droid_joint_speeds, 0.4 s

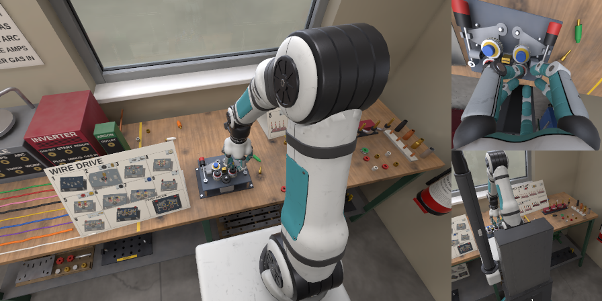R joints -2 17 127 1 35 135, 469 19 996, 0 1 -100, -69 -73 -1, 31, tips 0 -23 147, 22 -7 146, 14 19 147, -14 19 147, -22 -7 147. Torso joints 764. Base. Camera 14 170 1702, 59 -14 -80, -23 -97 0

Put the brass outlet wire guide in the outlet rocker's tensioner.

[0.50, 0.29, -0.08, -0.02, -0.20, 0.32, 0.80, 0.000, 0.000, 0.000, 0.000, 0.000, 0.000, 0.000, 0.000, 0.000, 0.000, 0.000, 0.000, 0.000, 0.000, 0.000, 0.000, 0.000, 0.000, 0.000]
